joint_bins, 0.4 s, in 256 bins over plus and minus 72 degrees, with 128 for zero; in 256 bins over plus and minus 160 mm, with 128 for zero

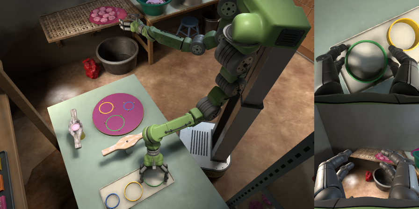R joints 12 -7 44 59 103 24 -26, 707 -412 281, 86 -52 0, -52 -86 0, 69, tips 18 -43 147, 18 43 146, -18 42 146, -18 -42 146. L joints 37 -14 31 79 122 100 -56, 334 533 27, -11 49 -87, 98 21 0, 101, tips 18 60 147, 18 -57 147, -18 -62 146, -18 62 147. Torso joints 775. Base. Camera 264 848 1071, 10 -59 -80, -98 -17 0

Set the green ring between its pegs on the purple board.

128 128 128 128 128 128 128 142 128 128 128 128 128 128 128 128 128 128 128 128 128 125 135 133 123 139 119 187 128 130 127 128 121 127 128 122 127 128 134 127 128 128 128 128
